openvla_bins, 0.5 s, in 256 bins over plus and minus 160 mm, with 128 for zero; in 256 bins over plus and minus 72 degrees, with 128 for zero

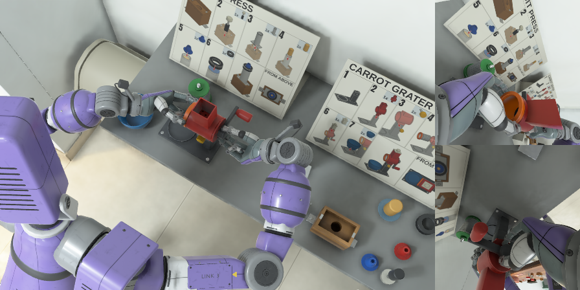R 19 -31 1294, -85 -48 19, -10 51 86, 22, tips 17 27 124, 24 64 125, 7 65 125, -10 43 56. L -78 -86 1316, 85 49 -19, -46 52 -72, 71, tips 16 -3 124, 24 -89 125, 6 -89 126, -10 -42 56. Base. Camera 1369, -1 -34 -94

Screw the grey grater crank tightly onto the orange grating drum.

128 128 128 149 140 124 20 128 129 127 128 128 128 128 128 128 128 128 128 128 127 128 78 99 138 219 127 134 128 128 122 128 128 123 128 128 129 132 128 128 128
